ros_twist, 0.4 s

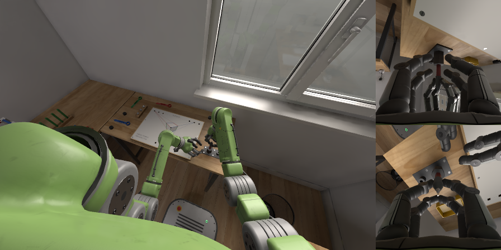R 516 21 105, 0 0 -100, 42 91 0, 11, tips 18 -13 145, 18 13 145, -18 5 142, -18 -4 142. L 458 93 75, 36 -61 -71, 86 51 0, 24, tips 18 20 147, 18 -20 147, -18 -20 147, -18 20 147. Base. Camera 101 28 810, 55 21 -81, 36 -93 0

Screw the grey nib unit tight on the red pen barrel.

right_twist: {linear: {x: -0.010, y: -0.014, z: 0.000}, angular: {x: 0.00, y: 0.00, z: -0.94}}
right_gripper: {position: 0.000}
right_thumb: {thumb_x: 0.000, thumb_y: 0.000, thumb_z: 0.000}
right_index: {index_x: 0.000, index_y: 0.000, index_z: 0.000}
right_middle: {middle_x: 0.000, middle_y: 0.000, middle_z: 0.000}
right_ring: {ring_x: 0.000, ring_y: 0.000, ring_z: 0.000}
left_twist: {linear: {x: 0.000, y: 0.000, z: 0.000}, angular: {x: 0.00, y: 0.00, z: 0.00}}
left_gripper: {position: 0.024}
left_thumb: {thumb_x: 0.000, thumb_y: 0.000, thumb_z: 0.000}
left_index: {index_x: 0.000, index_y: 0.000, index_z: 0.000}
left_middle: {middle_x: 0.000, middle_y: 0.000, middle_z: 0.000}
left_ring: {ring_x: 0.000, ring_y: 0.000, ring_z: 0.000}
cmd_vel: {linear: {x: 0.000, y: 0.000}, angular: {z: 0.000}}
